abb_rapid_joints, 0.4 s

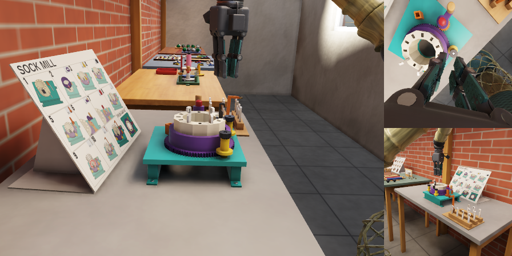R joints 139 34 54 118 -56 -70 -48, 600 -79 241, 0 1 -100, -92 -40 0, 18. Torso joints 545. Base. Camera 657 751 346, 3 -95 -30, -100 -4 3
MoveAbsJ [138.8,33.6,54.1,118.2,-55.7,-69.8,-48.0], vmax, fine, tool0;
g_MoveTo 17.6;
Set_torso [545.1];
Set_base [0.0,0.0,0.0];

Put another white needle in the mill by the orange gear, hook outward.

MoveAbsJ [144.9,45.8,47.3,124.4,-58.7,-73.4,-44.8], vmax, fine, tool0;
g_MoveTo 22.5;
Set_base [-0.2,0.0,0.0];
